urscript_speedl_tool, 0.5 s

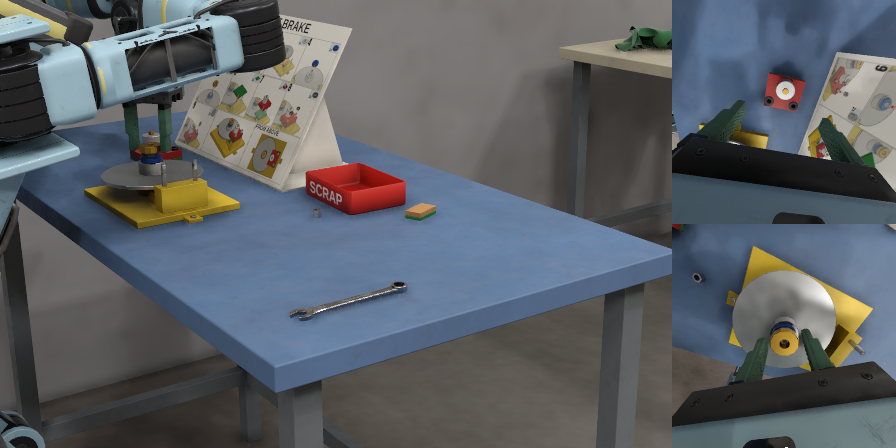R -318 438 1797, 1 100 0, 94 0 -35, 48. L -351 401 2037, 0 100 1, 84 0 54, 103. Base. Camera 533, -1 31 95, 100 2 0

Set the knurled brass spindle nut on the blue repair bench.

speedl(in_tool([0.000, 0.001, -0.002, -0.01, -0.02, 2.02]), a=5) # right
rq_move(143) # right
speedl(in_tool([0.000, 0.000, 0.000, 0.00, 0.00, 0.00]), a=5) # left
rq_move(17) # left
set_base([0.000, 0.000, 0.000])
